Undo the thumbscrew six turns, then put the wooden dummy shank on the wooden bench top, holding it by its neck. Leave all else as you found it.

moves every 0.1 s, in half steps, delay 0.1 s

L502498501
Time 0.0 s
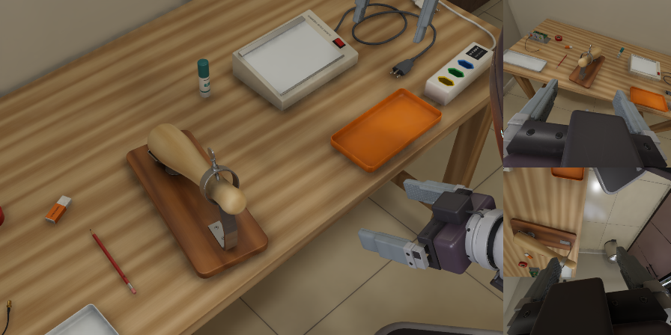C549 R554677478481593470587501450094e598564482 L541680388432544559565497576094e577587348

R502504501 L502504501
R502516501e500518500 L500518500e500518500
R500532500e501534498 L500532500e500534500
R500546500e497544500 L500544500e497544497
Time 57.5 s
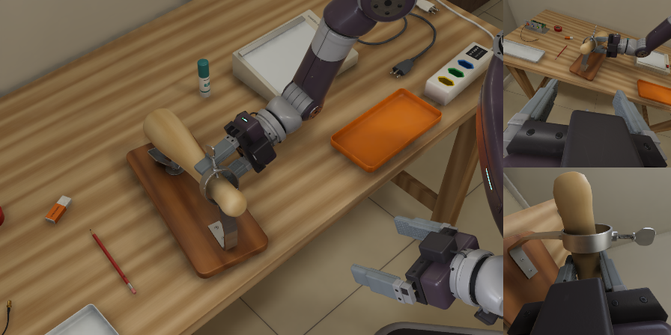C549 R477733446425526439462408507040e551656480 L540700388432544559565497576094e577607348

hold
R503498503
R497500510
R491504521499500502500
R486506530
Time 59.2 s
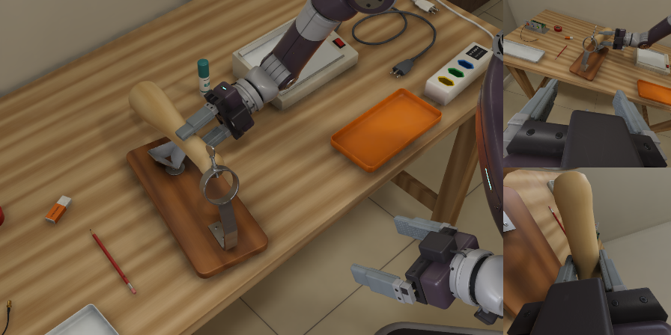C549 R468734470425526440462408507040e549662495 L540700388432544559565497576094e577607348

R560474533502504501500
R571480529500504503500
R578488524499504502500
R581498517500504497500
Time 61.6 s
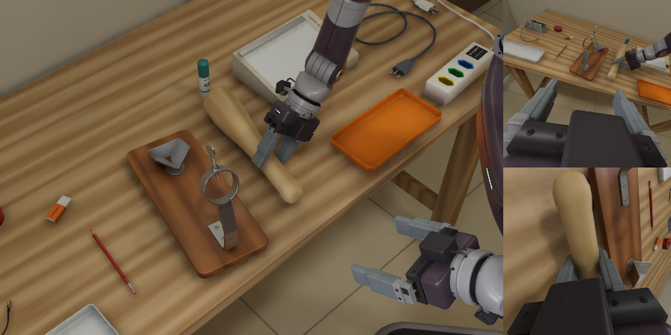C549 R505762479453579461428440465040e554651495 L540700388432544559565497576094e577607348

R504520501524494483500
R503514500518496487500
R503508500513496490500
R502502501507498495500
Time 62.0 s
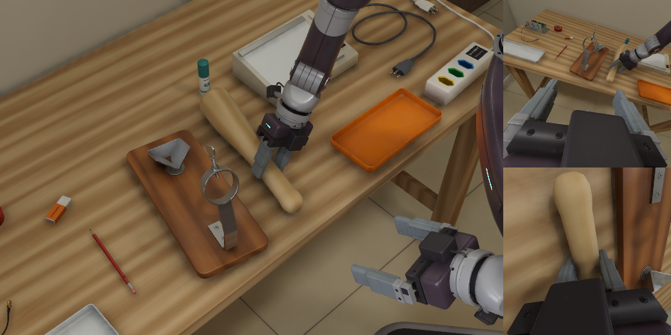C549 R505768480466590474422458453040e549651490 L540700388432544559565497576094e577607348

R502498501
hold
hold
R502498501500500500511
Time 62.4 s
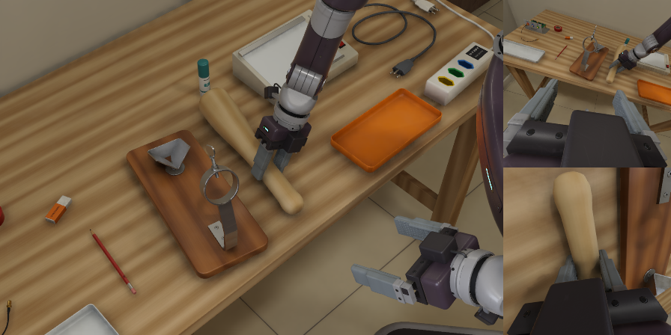C549 R505768480468592477422461451040e548650489 L540700388432544559565497576094e577607348

hold
hold
hold
R504490501
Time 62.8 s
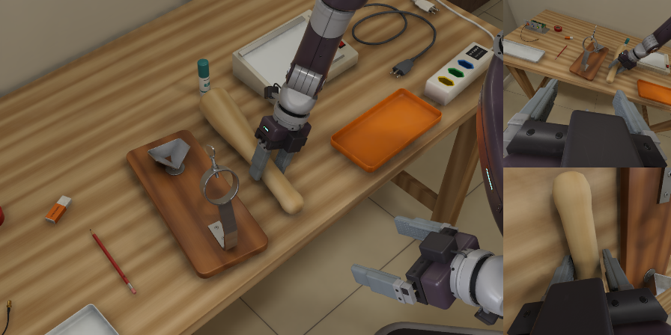C549 R505768480468592477422461451051e548650489 L540700388432544559565497576094e577607348

R509478505
R514462508500500500513
R517444511
R518426512500498500529
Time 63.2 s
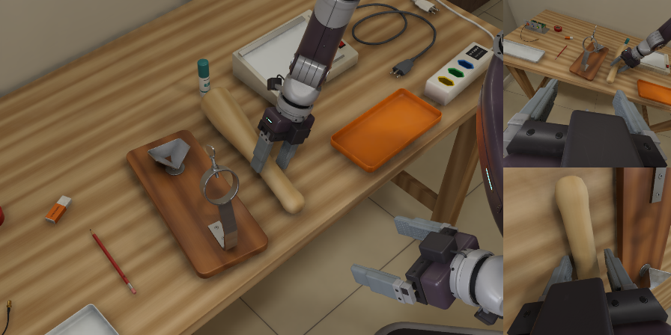C549 R507762481468592477422461452064e549646490 L540700388432544559565497576094e577607348

R520414511
R520408511498500499509
R517406511
R512414507
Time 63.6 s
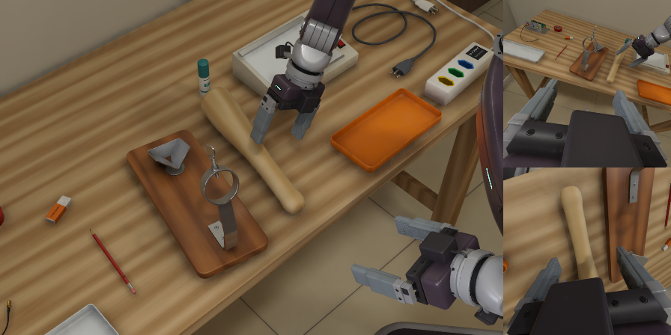C549 R511743484468592477422461452094e554628491 L540700388432544560565497576094e577607348

R509430505
R507454503
R504480501
R503496500
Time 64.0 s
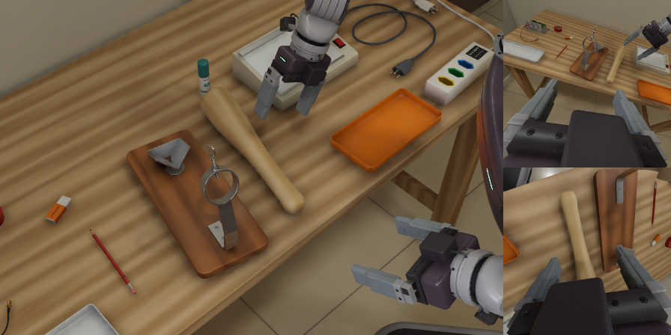C549 R512730485468592477422461452094e559614491 L540700388432544559565497576094e577607348

R503498500
hold
hold
hold
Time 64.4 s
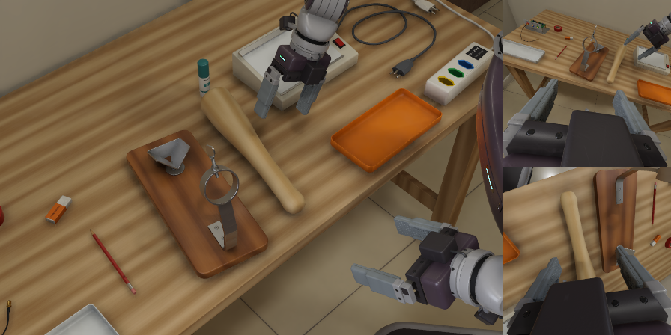C549 R512730485469592476422461452094e559614491 L540700388432544559565497576094e577607348

hold
hold
hold
hold
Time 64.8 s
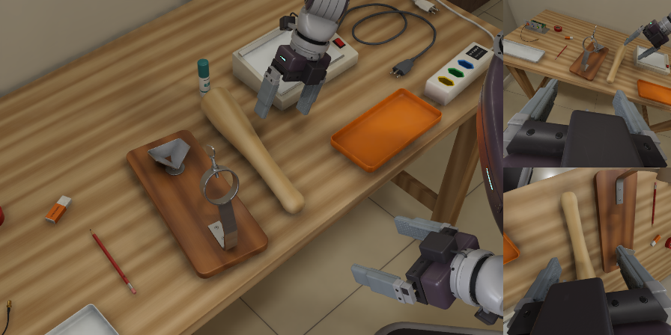C549 R512730485469592476422461451094e559614491 L540700388432544559565497576094e577607348

hold
hold
hold
hold
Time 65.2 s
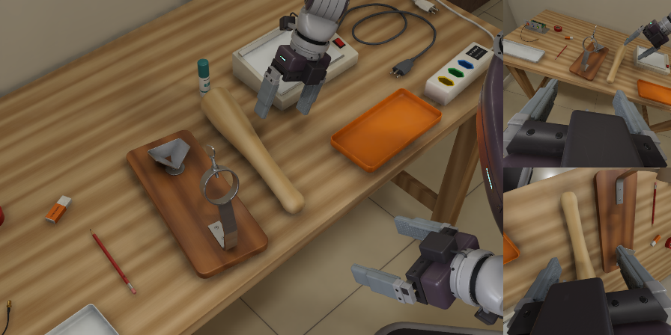C549 R512730485469592476422461451094e559614491 L540700388432544559565497576094e577607348

done
